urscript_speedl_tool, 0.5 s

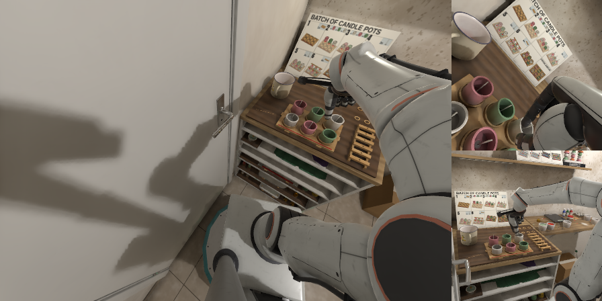R 423 444 450, 26 96 -7, 56 -9 82, 3, tips 21 49 177, 22 85 179, 9 62 105, -14 57 94, -30 55 85. Camera 578, 0 86 51, 100 0 0

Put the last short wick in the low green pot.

speedl(in_tool([-0.169, 0.148, 0.066, 0.00, 0.00, 0.00]), a=5)
rq_move(249)
set_thumb([0.000, 0.000, 0.000])
set_index([0.000, 0.000, 0.000])
set_middle([0.000, 0.000, 0.000])
set_ring([0.000, 0.000, 0.000])
set_little([0.000, 0.000, 0.000])
